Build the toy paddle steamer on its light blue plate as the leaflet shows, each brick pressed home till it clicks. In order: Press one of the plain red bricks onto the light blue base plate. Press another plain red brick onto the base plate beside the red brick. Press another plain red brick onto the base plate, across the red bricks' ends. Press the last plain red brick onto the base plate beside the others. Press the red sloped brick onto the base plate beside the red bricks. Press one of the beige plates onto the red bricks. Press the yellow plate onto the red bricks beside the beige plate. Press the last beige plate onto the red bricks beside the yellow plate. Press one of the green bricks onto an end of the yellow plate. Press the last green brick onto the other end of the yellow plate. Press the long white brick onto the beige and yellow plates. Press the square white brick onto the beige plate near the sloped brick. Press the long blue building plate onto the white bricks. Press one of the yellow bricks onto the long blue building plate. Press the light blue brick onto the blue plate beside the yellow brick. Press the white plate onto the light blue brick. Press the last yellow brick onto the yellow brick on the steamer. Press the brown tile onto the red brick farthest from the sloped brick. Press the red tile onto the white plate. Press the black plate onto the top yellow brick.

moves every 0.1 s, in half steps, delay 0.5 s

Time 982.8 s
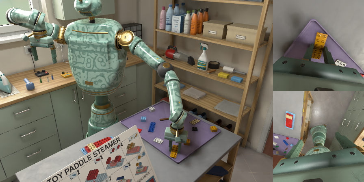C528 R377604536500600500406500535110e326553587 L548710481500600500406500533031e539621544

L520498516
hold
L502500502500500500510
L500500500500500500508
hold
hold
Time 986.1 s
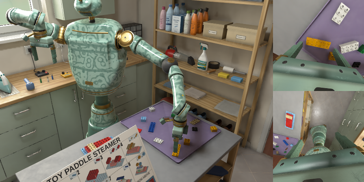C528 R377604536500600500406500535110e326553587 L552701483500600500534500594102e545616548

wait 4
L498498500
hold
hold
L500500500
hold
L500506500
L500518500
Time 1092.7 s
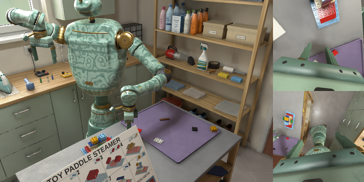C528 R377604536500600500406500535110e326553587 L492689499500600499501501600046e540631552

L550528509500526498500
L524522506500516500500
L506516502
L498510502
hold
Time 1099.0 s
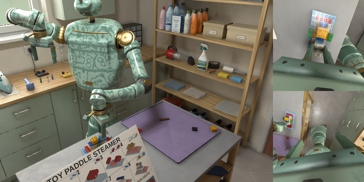C528 R377604536500600500406500535110e326553587 L453690493500600500443500582031e508641537

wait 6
L500504500
L500508500500502502500
L500510500
L500510502
L500514502
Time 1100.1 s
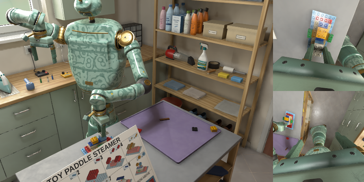C528 R377604536500600500406500535110e326553587 L453691493500600499443501582031e508642537

L500518502
L500520502
L500522502
hold
hold
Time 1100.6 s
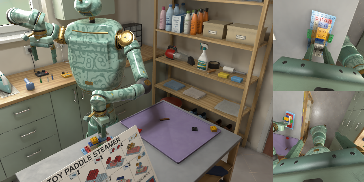C528 R377604537500600500406500535110e326553587 L453692493499600499443500582031e508642538

hold
L502512502
L502502502502500498510
L502500502500500498507
L500500502500500500500
hold
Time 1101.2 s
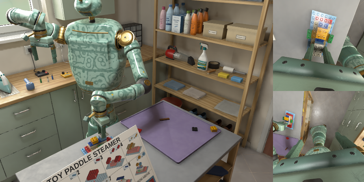C528 R377604537500600500406500535110e326553587 L452693493499600499443501582031e508642538

L500498502
hold
hold
L500484500
L502470502
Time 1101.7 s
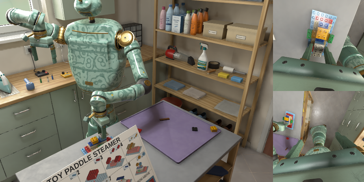C528 R377604536500600500406500535110e326553587 L453693493500600499443501582038e508642538

L514464506
L528470512
L534482514
L530494514
L518500508
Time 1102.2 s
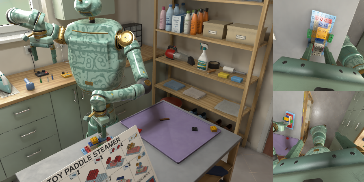C528 R377604536500600500406500535110e326553587 L453691493500600499443500582038e509642538

hold
hold
hold
hold
R500502502 L500498502
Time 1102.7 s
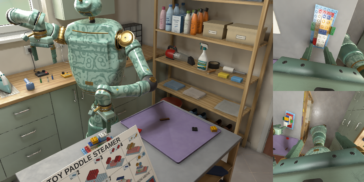C528 R377604536500600500406500535110e326553587 L460686496500600499443501582038e517638539

R500510500e498510500 Le500508498
R500518500e498520498 L500498500e502514494
R500524500e498526498 L500498500e504516490
R500528500e496530498 Le508514486
R500532502e496534496 Le508514484
R500538502e494540494 Le508516482
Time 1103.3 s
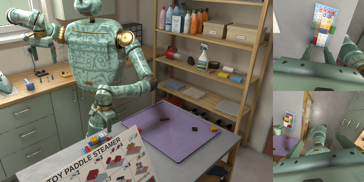C528 R377604536500600500406500535110e326553587 L460686496500600499443500582038e517638539

R500540500e494542494 Le508516482
R500542500e494544494 L500498500e508516480
R500540500e494542494 Le508516480
R500540500e494542494 Le508516480
R500538502e494542494 Le508514482
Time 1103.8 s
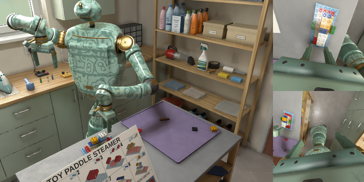C528 R377612536500600500406500535110e325560586 L460686496500600499443501582038e518642536

R500534502e494538494 Le506512482
R500530502e494532494 L500500500e506510486
R500524502e496526496 Le504510488
R500516502e496520496 Le504508492
R500512502 L500502502
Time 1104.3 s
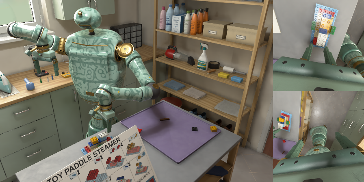C528 R377623536500600500406500535110e323572584 L459685496500600499443501582038e520647531

hold
R502500502
hold
hold
hold
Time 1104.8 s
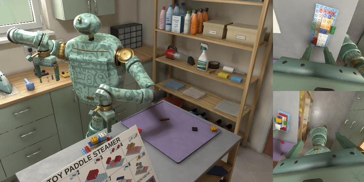C528 R377630536500600500406500535110e322580583 L460686495500600499443500582038e521649527

L524500506500502500508
L552502511500506500500
L584506517500508502500
L606510521500510502500
L620512523500510500500e593470575
L622512525500510500500e591450581
